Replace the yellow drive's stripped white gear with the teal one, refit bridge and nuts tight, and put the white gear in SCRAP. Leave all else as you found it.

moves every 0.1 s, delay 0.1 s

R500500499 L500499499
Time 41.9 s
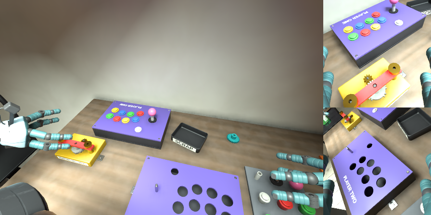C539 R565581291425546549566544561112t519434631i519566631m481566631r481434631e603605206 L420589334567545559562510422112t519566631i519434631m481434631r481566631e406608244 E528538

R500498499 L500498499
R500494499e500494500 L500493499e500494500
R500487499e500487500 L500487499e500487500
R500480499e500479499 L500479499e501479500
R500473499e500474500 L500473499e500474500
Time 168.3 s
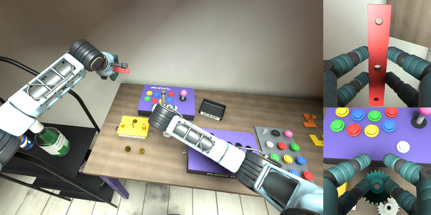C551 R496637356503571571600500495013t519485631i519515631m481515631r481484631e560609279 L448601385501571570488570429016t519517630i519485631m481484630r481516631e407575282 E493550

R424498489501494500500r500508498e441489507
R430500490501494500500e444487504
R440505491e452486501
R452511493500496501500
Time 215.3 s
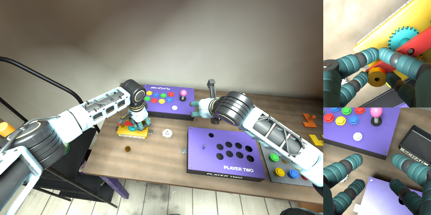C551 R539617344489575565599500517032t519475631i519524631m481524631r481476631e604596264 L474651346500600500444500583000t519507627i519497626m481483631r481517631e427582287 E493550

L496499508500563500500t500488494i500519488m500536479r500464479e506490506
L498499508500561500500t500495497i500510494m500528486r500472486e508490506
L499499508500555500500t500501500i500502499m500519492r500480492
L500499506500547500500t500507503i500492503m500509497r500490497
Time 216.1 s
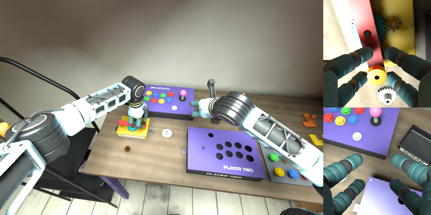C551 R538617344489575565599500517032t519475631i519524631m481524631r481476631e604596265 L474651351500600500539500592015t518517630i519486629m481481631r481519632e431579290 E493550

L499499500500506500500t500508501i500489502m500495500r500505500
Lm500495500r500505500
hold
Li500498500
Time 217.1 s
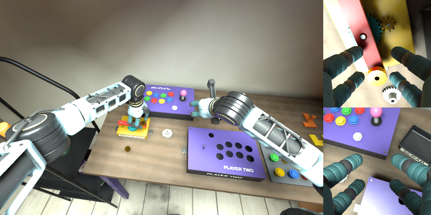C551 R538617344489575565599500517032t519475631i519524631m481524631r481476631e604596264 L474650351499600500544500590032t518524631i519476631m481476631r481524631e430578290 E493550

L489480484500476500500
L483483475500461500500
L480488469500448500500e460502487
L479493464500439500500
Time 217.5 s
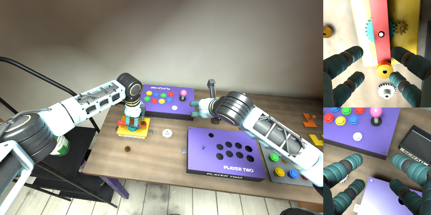C551 R538617344489575565599500517032t519475631i519524631m481524631r481476631e604596264 L470645345500600500511500599032t518524631i519476631m481476631r481524631e420578287 E493550

L480496462500433499500
L482498462500430499500
L484499463499428500500
L486501464499427500500
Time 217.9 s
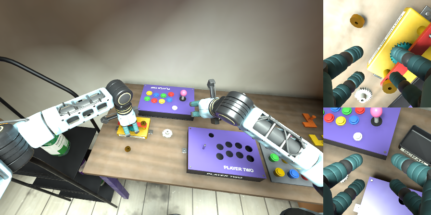C551 R539617344489576565599500517032t519475631i519524631m481524631r481476631e604596265 L465644334500600501442499582032t518524631i519476631m481476631r481524631e409581281 E493550

L487503465499427500500
L489508468499426500500
L491512472499427500500
L495519478499428500500e494517483
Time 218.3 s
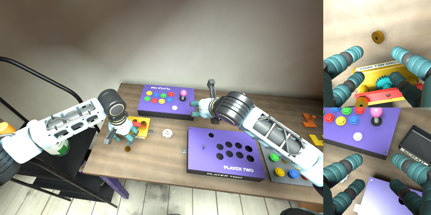C551 R539617344489575565599500517032t519475631i519524631m481524631r481476631e604596265 L461646324500600500401500516032t518524631i519476631m481476631r481524631e403586274 E493550

L498524485500429500500
L502528492500431500500
L504530498500434500500
L505530501500442500500
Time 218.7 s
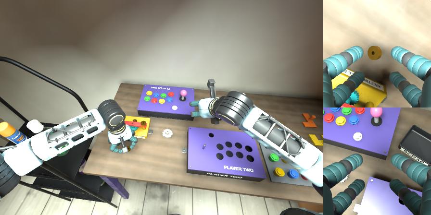C551 R539617344489576565599500517032t519475631i519524631m481524631r481476631e604596265 L461654321500600500417500445032t518524631i519476631m481476631r481524631e404592270 E493550

L505527503500453500500
L503519502501469500500
hold
hold
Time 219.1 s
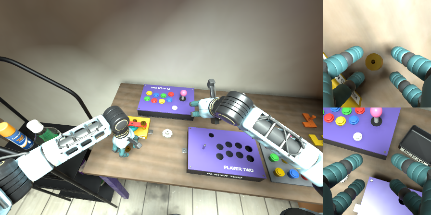C551 R538617344489576565599500517032t519475631i519524631m481524631r481476631e604596265 L462661322500600500446500416032t518524631i519476631m481476631r481524631e408597269 E493550

hold
hold
hold
L500495498500504501500
L500491497500511503500
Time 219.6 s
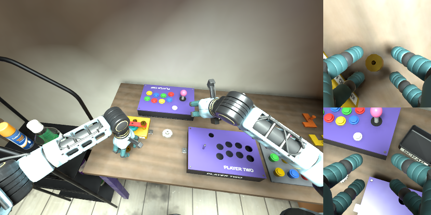C551 R539617344489576565599500517032t519475631i519524631m481524631r481476631e604596265 L462661322500600500447500415032t518524631i519476631m481476631r481524631e408597269 E493550

L500490496499526507500
L500492494497540511500
L500494494495552514500
L500496494492558516500
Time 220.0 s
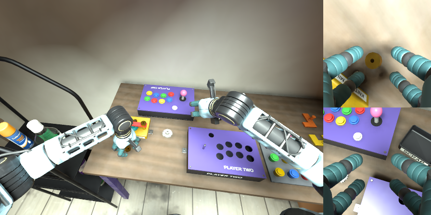C551 R539617344489575565599500517032t519475631i519524631m481524631r481476631e604596265 L462658321490600500421492439032t518524631i519476631m481476631r481524631e409594272 E493550

L500497495489562517500e516483523
L500498496486563517500
L500497498483564518500
L499497500479564518500
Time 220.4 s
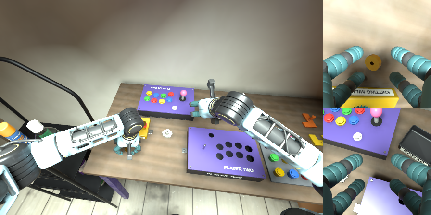C551 R538617344489575565599500517032t519475631i519524631m481524631r481476631e604596265 L462658319472596500404472503032t518524631i519476631m481476631r481524631e414589279 E493550

L501497502476563518500
L501497504473562518500
L503498505471559518500
L504498506469557518500
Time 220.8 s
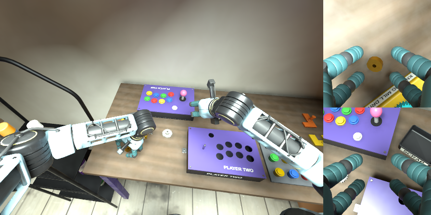C551 R538617344489576565599500517032t519475631i519524631m481524631r481476631e604596265 L462657320453588501436466569032t518524631i519476631m481476631r481524631e423585285 E493550

L505500507467554517500
L504502508467550516500
L501505507471539513500
L497507505479528510500
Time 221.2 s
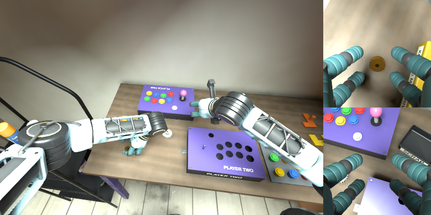C551 R538617344489576565599500517032t519475631i519524631m481524631r481476631e604596265 L463658323438579501487489599032t518524631i519476631m481476631r481524631e435583288 E493550

L496506502487517506500
hold
hold
hold
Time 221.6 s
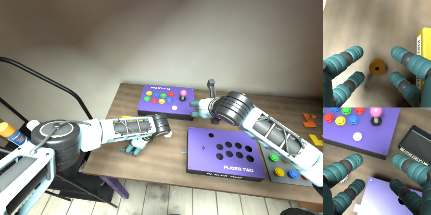C551 R538617344489575565599500517032t519475631i519524631m481524631r481476631e604596265 L462659324434575501502500600032t518524631i519476631m481476631r481524631e439583288 E493550

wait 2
L497504499500501499500
L493508499
L490511499500501499500
L489511499
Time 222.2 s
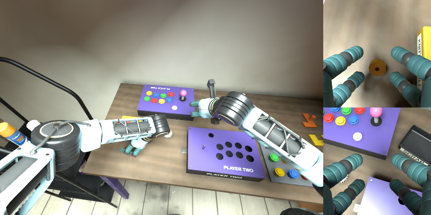C551 R538617344489575565599500517032t519475631i519524631m481524631r481476631e604596265 L461661324435576502503500600032t518524631i519476631m481476631r481524631e438584288 E493550

L491509500
L493507500t500495500i500505500m500505500r500494500
L495504499501500500500
L497502499502499500500t500495500i500505500m500505500r500494500
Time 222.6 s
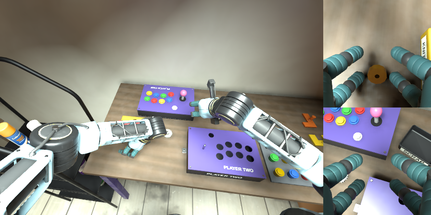C551 R538617344489575565599500517032t519475631i519524631m481524631r481476631e604596264 L458664324435576502504500600027t518521631i519478631m481478631r481522631e437585287 E493550

Lt500497499i500506498m500505498r500494498
Lt500487495i500520492m500520492r500480492
Lt500480491i500531484m500532484r500468483
Lt500482491i500527485m500532483r500468482
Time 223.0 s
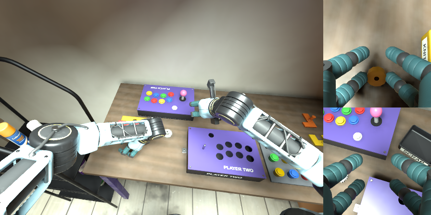C551 R538617344489575565599500517032t519475631i519524631m481524631r481476631e604596265 L458664324435576503503499600004t518511628i519491627m481482630r481517631e437585287 E493550

Lt500509505i500487506m500501501r500500501
Lt500510505i500485506
Lm500501501
L499495498
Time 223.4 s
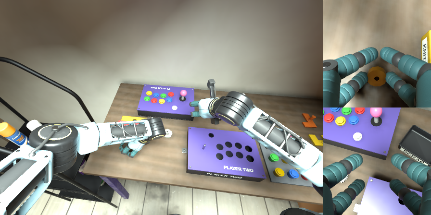C551 R538617344489575565599500517032t519475631i519524631m481524631r481476631e604596265 L458664324435576503503499600012t518515631i519487630m481481631r481519632e437585287 E493550

L499489498502497498500m500503500
L498484496511485493500r500497499e479491503
L497482493521471486500
L498482491529457482500m500504499r500496499
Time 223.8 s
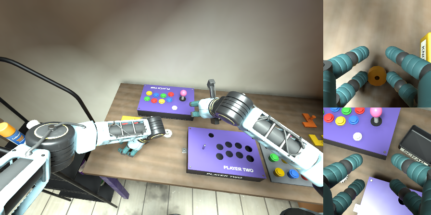C551 R538617344489576565599500517032t519475631i519524631m481524631r481476631e604596264 L458661323438578502495493600019t518517631i519483631m481481632r481519632e431583288 E493550

L498482490532448479500
L500482491531441479500m500505498r500496498
L502482492529437478500r500495498
L504482494526433479500m500505498
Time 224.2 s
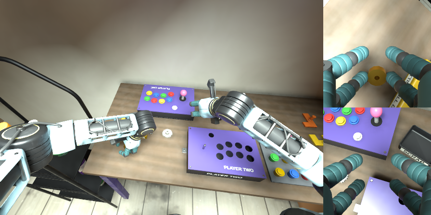C551 R539617344489575565599500517032t519475631i519524631m481524631r481476631e604596265 L459656321456590501441470575019t518517631i519482631m481481632r481519632e417583284 E493550

L505482496523431479500e470508480
L505482500520428479500r500495498e475508481
L506482504516426479500m500506498r500494498e478508481
L505482509511424479500
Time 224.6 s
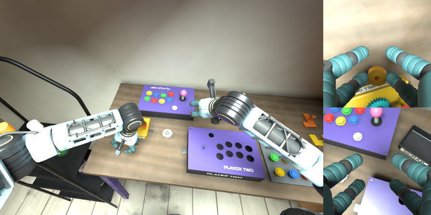C551 R538617344489575565599500517032t519475631i519524631m481524631r481476631e604596265 L461651320478598500403478507019t518517631i519482631m481481632r481519631e408586278 E493550

L504483514508423480500
L502486519505422486500r500494498
L501489524504422492500m500507498r500493498
L499493527502421497500
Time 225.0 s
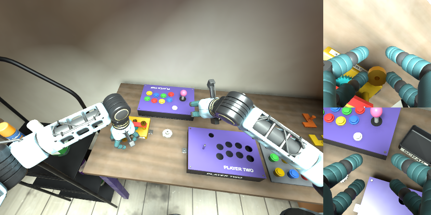C551 R539617344489576565599500517032t519475631i519524631m481524631r481476631e604596265 L463646325498600499428498430019t518517631i519482631m481481631r481519631e407590274 E493550

L498495529501421499500
L495497530501421500500e520505508
L492498530501422500500r500492498e520503509
L489499530501422500500m500508497e519502509
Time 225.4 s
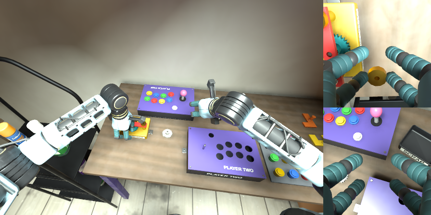C551 R538617344489576565599500517032t519475631i519524631m481524631r481476631e604596265 L462644334500600499505499400019t518517631i519482631m481481631r481519631e413592276 E493550

L487499529501422500500
L485500527500423501500r500492498
L484499525500424501500
L482500523500425501500m500508498r500491498
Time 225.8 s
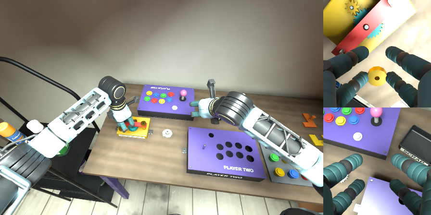C551 R539617344489576565599500517032t519475631i519524631m481524631r481476631e604596264 L458644343500600499578499437019t518517631i519482631m481482631r481519631e419593278 E493550

L482500521501426501500
L481500519501427501500e512497506
L482501517501428501500m500509497r500490497
L482502515501430501500
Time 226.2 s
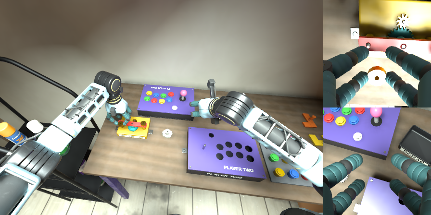C551 R538617344489575565599500517032t519475631i519524631m481524631r481476631e604596264 L453644350501600499599500512019t518517631i519482631m481481631r481518632e423592280 E493550

L484504512501433501500m500510497
L487508507500441501500
L491511503500452501500r500490496
L495509500500468501500
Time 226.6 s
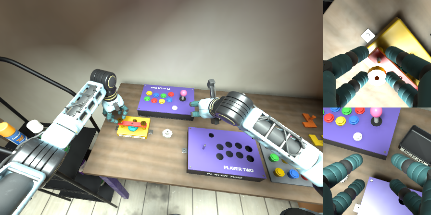C551 R539617344489575565599500517032t519475631i519524631m481524631r481476631e604596264 L448646354500600499568500573019t518517631i519482631m481482631r481518632e426593281 E493550

L497505499
Lm500511496
Lr500490496
hold
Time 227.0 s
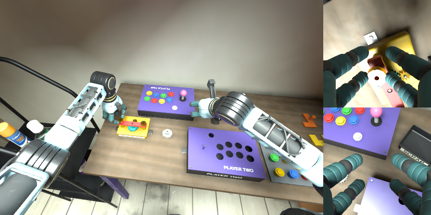C551 R539617344489575565599500517032t519475631i519524631m481524631r481476631e604596264 L447648355500600500552501586019t518517631i519482631m481482631r481518631e427593281 E493550

Lr500489496
hold
Lm500511496
L500500498
L500501498m500512496
L500502499
L500503499r500488496
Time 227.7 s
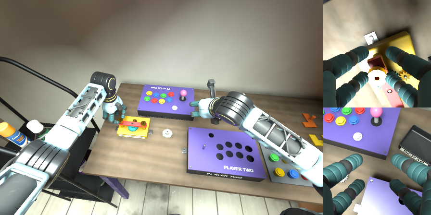C551 R539617344489575565599500517032t519475631i519524631m481524631r481476631e604596264 L447649355499600500552501586019t518517631i519482631m481482631r481518631e427593280 E493550

L500504499
L500505498
hold
L500503498
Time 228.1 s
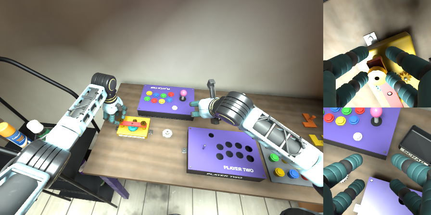C551 R539617344489576565599500517032t519475631i519524631m481524631r481476631e604596264 L447650355499600500552501586019t518517631i519482631m481482631r481518631e428594280 E493550

L500501498m500513496r500487496
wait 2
L502501502500524500500
L505501504500548500500
L508501505500567500500r500486496e501487510
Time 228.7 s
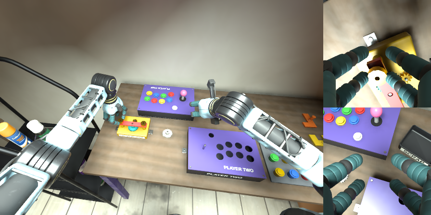C551 R539617344489575565599500517032t519475631i519524631m481524631r481476631e604596265 L447650355500600500560501580019t518517631i519482631m481482631r481518631e428593281 E493550

L510501504500576499500e501487510
L512501502500579499500e501489508
L512500500500580499500e501491506
L512501497500580500500m500514496e501494503
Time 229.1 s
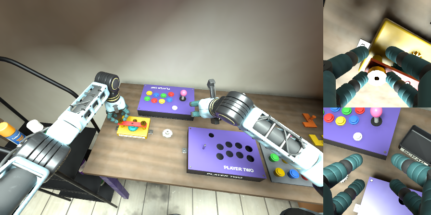C551 R539617344489576565599500517032t519475631i519524631m481524631r481476631e604596264 L451650357500600499599500513019t518517631i519482631m481482631r481518631e428589284 E493550

L511501495500580500500e499495502
L510501492500581499500e495497500
L509501490500581499500
L506501489500581499500m500515495
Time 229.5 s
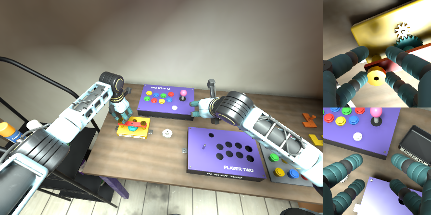C551 R538617344489575565599500517032t519475631i519524631m481524631r481476631e604596265 L454650356499600500575500434019t518517631i519482631m481481632r481517631e427588284 E493550

L504501487500581499500r500487495
L502501487500581499500
L499501486499580500500m500515495
L496501487499580500500r500486495
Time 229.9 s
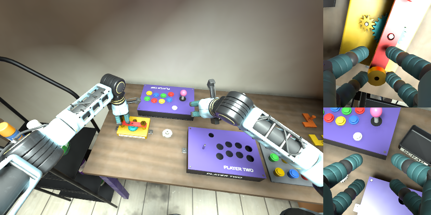C551 R538617344489575565599500517032t519475631i519524631m481524631r481476631e604596265 L456650352500600500498500400019t518517631i519482631m481482631r481518631e422588283 E493550

L494501488499581500500e484494498
L492501489499581499500e482492498
L490501491499581499500m500515494
L488501493499581500500
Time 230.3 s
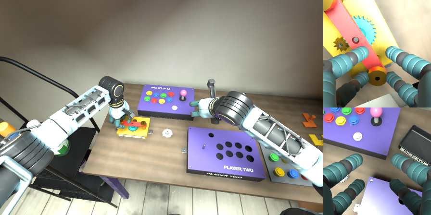C551 R538617344489575565599500517032t519475631i519524631m481524631r481476631e604596265 L454650349500600500423500436019t518517631i519482631m481483631r481518631e417586282 E493550

L487501496500581500500r500485494
L487501498500581500500
L487501501500580500500r500484494
L488501504499580500500
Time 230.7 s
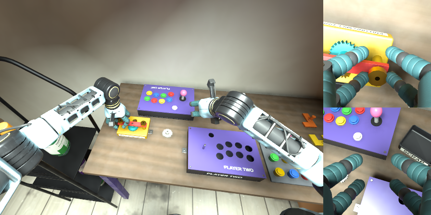C551 R538617344489575565599500517032t519475631i519524631m481524631r481476631e604596265 L450650348500600500401500516019t518517631i519482631m481483631r481519631e413584282 E493550

L489500506499580500500
L491500508500581500500
L494500510500581500500e506489508
L496501511500581500500r500483494e509489509
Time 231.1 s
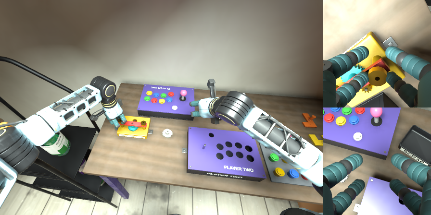C551 R539617344489575565599500517032t519475631i519524631m481524631r481476631e604596265 L447650350500600500448500585019t518517631i519482631m481483631r481518631e413581283 E493550

L498500511501577500500t500506500i500494500m500509496r500489495e511490510
L500500508501558500500t500507499i500493500m500506496r500491495
L501500504501535500500m500505496r500493495
Lt500502500m500505497r500494497
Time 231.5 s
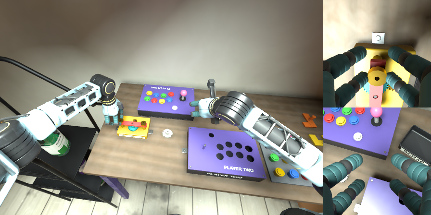C551 R539617344489576565599500517032t519475631i519524631m481524631r481476631e604596264 L447651353500600500521500598029t518523631i519477631m481482630r481518630e415579285 E493550

Lm500504498r500495497
Lm500503499r500496498
L500499499500501501500m500502500r500497499
Lm500501500r500497500
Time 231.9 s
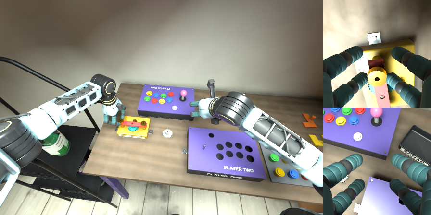C551 R539617344489575565599500517032t519475631i519524631m481524631r481476631e604596264 L447651353500600500529500596032t518524631i519476631m481481629r481519629e416579285 E493550

Lm500500501r500498500
Lm500499500r500499500
Lm500499500r500500501
L499500498500499500500m500498500r500501501
L499500497500494500500m500497501r500502501
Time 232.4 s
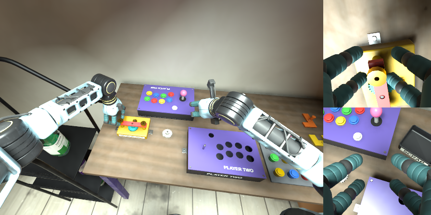C551 R539617344489576565599500517032t519475631i519524631m481524631r481476631e604596264 L447651354499600500529500596032t518524631i519476631m481479630r481520630e416579285 E493550

L499499494500474500500m500497501r500503501
L499499491500451500500r500503501
L500499488501434500500r500503500
L502499487501425500500m500499500r500502500
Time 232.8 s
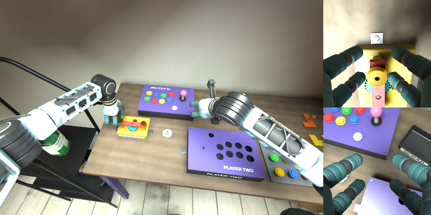C551 R538617344489575565599500517032t519475631i519524631m481524631r481476631e604596264 L447651352500600500499500600032t518524631i519476631m481477631r481522631e414580284 E493550

L505499488501422500500e494507494
L507500489500420499500
L510499491500420499500
L511500492500420499500
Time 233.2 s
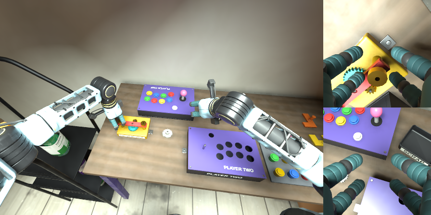C551 R539617344489576565599500517032t519475631i519524631m481524631r481476631e604596265 L448651349500600500425499567032t518524631i519475631m481476631r481524631e412583282 E493550

L512500495500420500500
L512499498500419500500
L512499501500419500500
L511499503500419500500e515505503
